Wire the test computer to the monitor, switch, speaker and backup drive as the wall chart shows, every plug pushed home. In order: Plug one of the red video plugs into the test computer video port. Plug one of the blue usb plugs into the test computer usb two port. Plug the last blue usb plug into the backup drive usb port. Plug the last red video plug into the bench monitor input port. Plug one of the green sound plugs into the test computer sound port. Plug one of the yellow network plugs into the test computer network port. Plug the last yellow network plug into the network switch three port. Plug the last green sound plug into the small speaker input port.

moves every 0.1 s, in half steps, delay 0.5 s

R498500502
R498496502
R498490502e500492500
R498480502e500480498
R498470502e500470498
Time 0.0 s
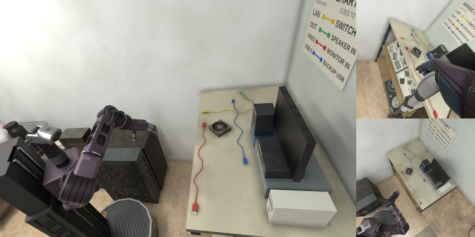C538 R434638398500600500590500545081t513490603i518589604m503589605r489590602l476588586e403612322

R500462502e500462498
R500454502e500456500
R498446502e500452502
R498444502e498452502
R498450502e500454500
R498452502e500456500
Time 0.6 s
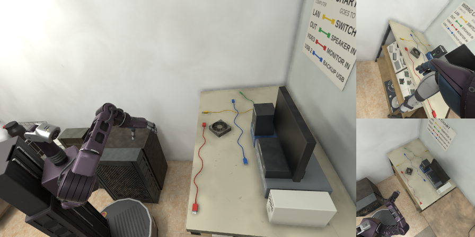C538 R434634398500600500590500545081t513490603i518589604m503589605r489590602l476588586e403609322

R498456502e500456500
R498456502e500458500
R498458502e500458498
R500456502e500458500
R500458502e500458500
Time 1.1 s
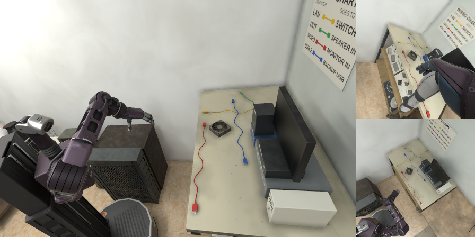C538 R434620398500600500590500545081t513490603i518589604m503589605r489590602l476588586e403594323

R498458502e500458498
R498456502e500456498
R498456502e500456498
R498456502e500456500
R498458502e500458498
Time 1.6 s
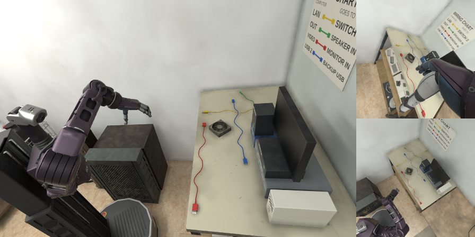C538 R434610398500600500590500545081t513490603i518589604m503589605r489590602l476588586e403586323

R498456502e502458498
R498454502e502456500
R500454502e500454500
R500456502e500456500
R497456504e500456500
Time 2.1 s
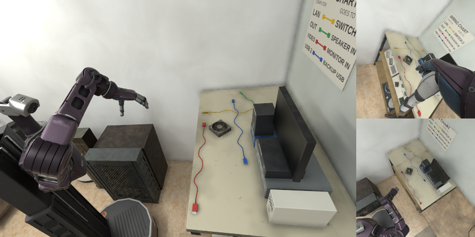C538 R434599398500600500590500545081t513490603i518589604m503589605r489590602l476588586e403574323

R497456504e500456500
R498456502e500456498
R498458502e500456498
R498462502e503458496
R498472502e503466496
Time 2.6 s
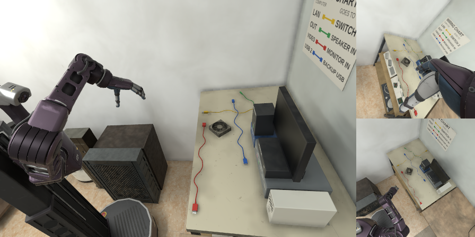C538 R435588398500600500590500545081t513490603i518589604m503589605r489590602l476588586e403563323

R498482502e501478496
hold
R500496502
hold
hold
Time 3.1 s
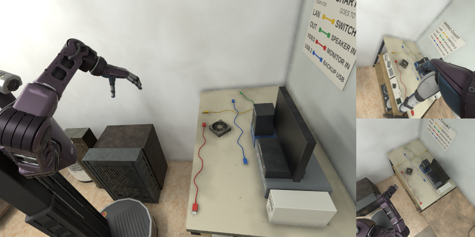C538 R434577398500600500590500545081t513490603i518589604m503589605r489590602l476588586e403552323

hold
B501499502
B502497508
B504494517
B507490527
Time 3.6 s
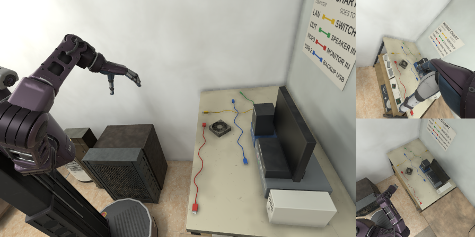C538 R435575398500600500590500545081t513490603i518589604m503589605r489590602l476588586e403549322

B510486536
B512483544
B514481552
B516479559
B517477564
B519474570
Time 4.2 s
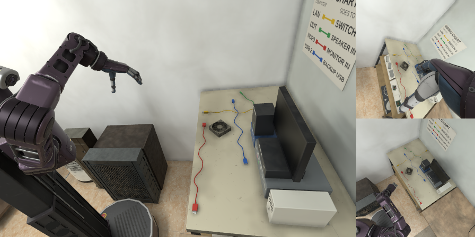C538 R436575403500600500587500550081t513490603i518589604m503589605r489590602l476588586e412549326

B520473574
B522472577
B523471580
B523471581
B522471581
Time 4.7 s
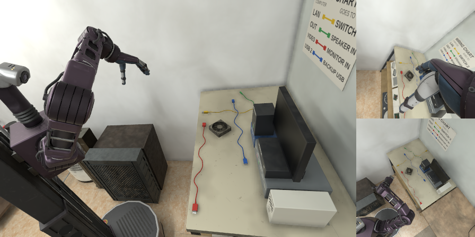C538 R441575419500600500575500566081t513490603i518589604m503589605r489590602l476588586e429549338

B522471580
B522472577
B521473575
B519475570
B518476565
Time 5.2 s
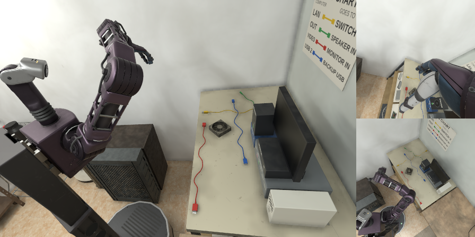C538 R442575445500600500553500585081t513490603i518589604m503589605r489590602l476588586e454549364

B516478558
B514480553
B512484545
B510487536
R494498497 B507490527
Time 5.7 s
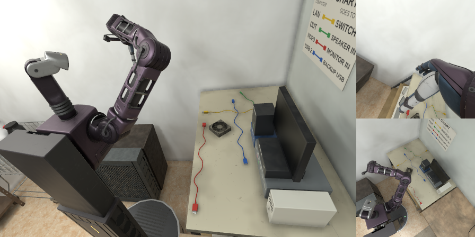C538 R435575469500600500526500596081t513490603i518589604m503589605r489590602l476588586e470549396

B504493518
B502496510
hold
hold
hold
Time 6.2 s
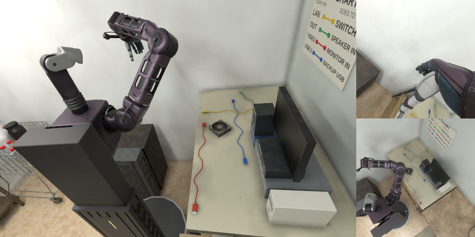C538 R427575484500600500508500600081t513490603i518589604m503589605r489590602l476588586e475549418

hold
hold
Rm500499500
Ri498500500m500484499r500491501l500498501
Ri496500500m500463488r500464495l502480506
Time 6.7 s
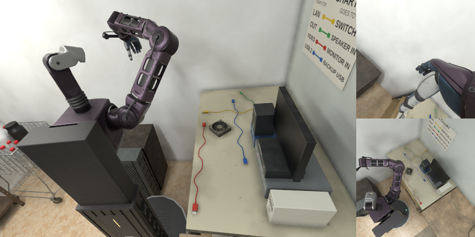C538 R425575486500600500504500600081t513490603i518589604m503589605r489590602l476588586e476549422

Ri496500500m501453468r502446473l505455497
Ri497500500m502465463r502457456l506448473
Rr502480463l504467460
hold
Rm500499494l500500488
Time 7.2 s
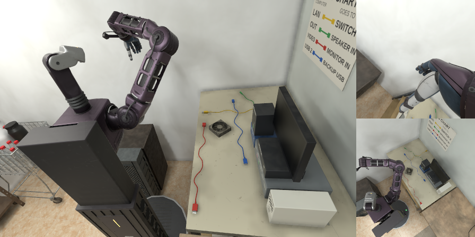C538 R425575486500600500504500600081t513490603i517589604m503585605r489588602l476587586e476549422

Rt500501500i500499500r500500495l500501496
R497500514506498503500t500508501i500491500m500500497e502502498
R495500538512492511500t500512496i500487494e509510506
R494502572523486519500t500515490i500485487e519526520
R492504602533480529500t500513487i500489488e526544534
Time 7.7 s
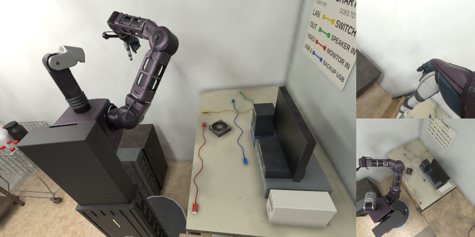C538 R425575486500600500504500600061t513489603i513589604m505537567r491533560l482532554e476549422

R501508620543478533500t500510490i500490493e531558539
R512508629551480532500t501509496i500497499e535566539
R527510623555484529500t500507499i501493498m500500499l500500499e536570535
R536514617560486526500t500504499i500496499e533572531
R544516600557490519500t500507497i501491497
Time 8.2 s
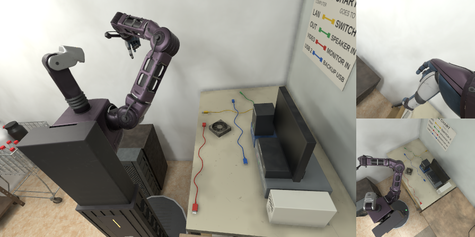C538 R424575493493599508499492600040t513502601i513574599m505537563r491533555l482533550e477551424

R546518580555494513500t502517494i503484494m500500497r500500498l501500498
R540518559548496507500t500501500i500496500m501500500r500501500l501500500
R533520541540496504500t500495502i499506503m500500501
R529520530536498503500
R530520524536500501500r500500501l500500501
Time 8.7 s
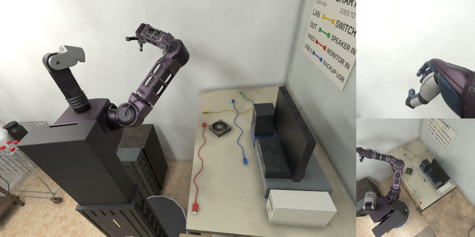C538 R428577526466583544491450586021t513516591i514562591m505537562r491533555l482533550e484566433

R531522520537500499500
R528524516537500497500
R527526509537502497500
R524526505537502497500
R520526500537504497500
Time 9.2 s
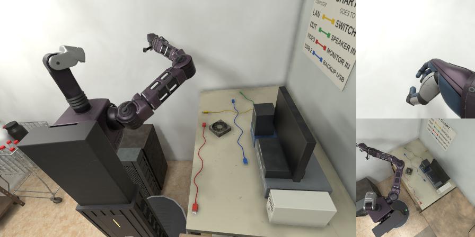C538 R438581541459558570491421560017t514519590i514560591m505537562r492534555l482533549e489585439

R522528494539506497500
R523530488541508500500
R528532481544510502500
R538534471550518506500
R552534461553528512500
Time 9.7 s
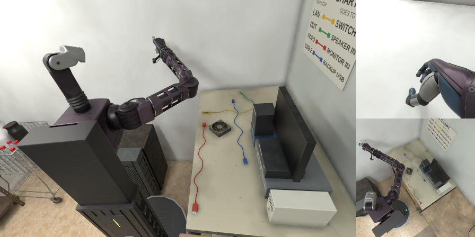C538 R445586546461535585488406533019t514517591i514562592m505537562r492534556l482533550e489612442

R575536447555540521500
R598536435554550529500
R616538425546560535500
R628540417539566540500
R630542409530566543500
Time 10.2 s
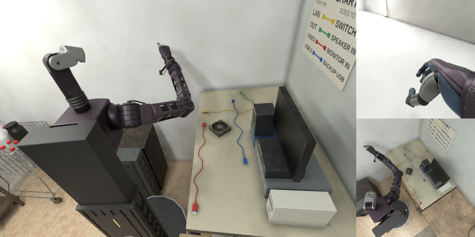C538 R453593542468502595488401498019t514517591i514562592m505537562r492534556l482533550e478641442

R626546406524564545500
R621548401520564547500
R615550398515564548500
R609552391512562551500e446492518
R600554385512558551500e468494510
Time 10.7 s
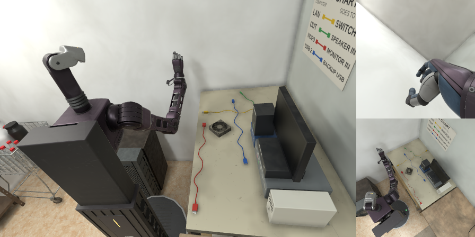C538 R480601525516460590500409459019t514517591i514562592m505537562r492534556l482533550e453664438

R595554378514558554500e482494509
R588552372516556554500e491492513
R579548367518554556500e499488516
R571542357522554557500e511484518
R561538351528552556500e525482519
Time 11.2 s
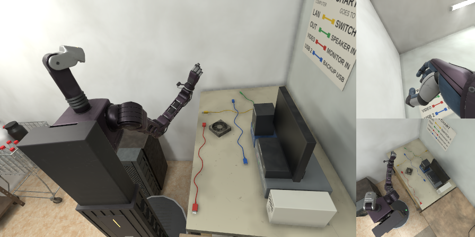C538 R512614499573466559507418443019t514517591i514562592m505537562r492534556l482533550e434666440

R554536347534550555500e531472530
R542540347538548556500e527452548
R526550346542548557500e529436561
R505564356546546558500e533428559
R487582369550544559500e541426551
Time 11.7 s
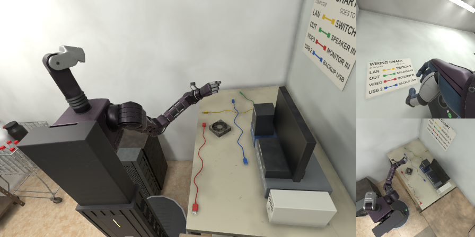C538 R534628464599501514511432427019t514517591i514562592m505537562r492534556l482533550e433665442

R469588396551538555500e539432540
R456586430546528548500e530438534
R457570461537520538500e521446529
R466550477526514525500e519462516
R480528488515508515500
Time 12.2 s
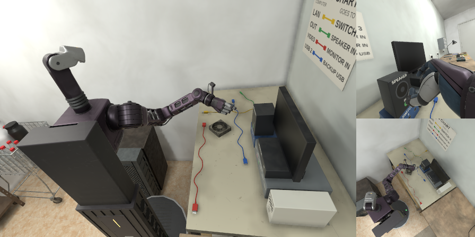C538 R543642425586549483501465406019t514517591i514562592m505537562r492534556l482533550e441653453

R491512494
R496502497
hold
hold
hold
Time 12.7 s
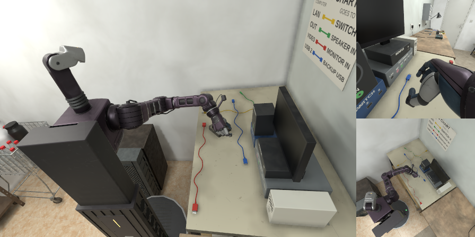C538 R533662409558581490486498401019t514517591i514562592m505537562r492534556l482533550e447640460

hold
hold
R496496497
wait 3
Re503490505
Re506454520
R498498498500502500500e512416531
